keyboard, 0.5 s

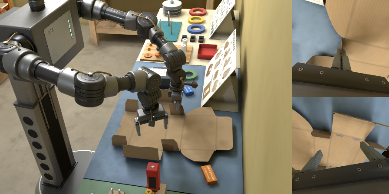R -26 972 1042, 1 99 12, -96 4 -26, 110. L 107 1048 1273, 5 100 0, -20 1 -98, 2. Base. Camera 1103, -3 61 79, 100 6 0

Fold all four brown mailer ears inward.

R> a7 f3 k4 e16 j6 L> a25 r10 w5 k5 l25 x2
